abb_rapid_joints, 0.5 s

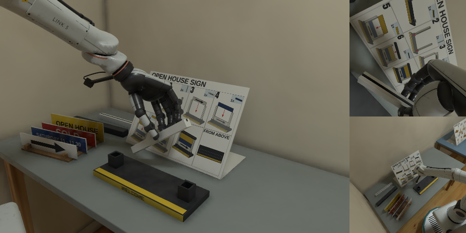R joints -26 1 118 -62 49 17, 574 107 146, 6 -53 -85, 95 28 -11, 21, tips 20 44 177, 31 87 179, 5 86 179, -18 89 173, -39 97 155. Torso joints 353. Base. Camera 161 -524 467, 56 76 -34, 81 -59 2
MoveAbsJ [-26.5,0.5,118.2,-61.9,48.8,17.0], vmax, fine, tool0;
g_MoveTo 21.0;
Set_thumb [20.3,44.1,177.1];
Set_index [30.7,86.5,178.9];
Set_middle [4.9,86.3,178.6];
Set_ring [-17.6,88.9,172.8];
Set_little [-39.3,97.1,155.0];
Set_torso [353.0];
Set_base [0.0,0.0,0.0];

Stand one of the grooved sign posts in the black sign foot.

MoveAbsJ [-29.1,-3.4,126.7,-89.8,60.0,23.2], vmax, fine, tool0;
g_MoveTo 5.1;
Set_thumb [21.3,53.8,174.3];
Set_index [30.6,84.7,178.2];
Set_middle [6.7,82.2,175.8];
Set_ring [-17.6,89.1,172.7];
Set_little [-39.2,97.2,155.0];
Set_base [-0.1,0.0,0.0];
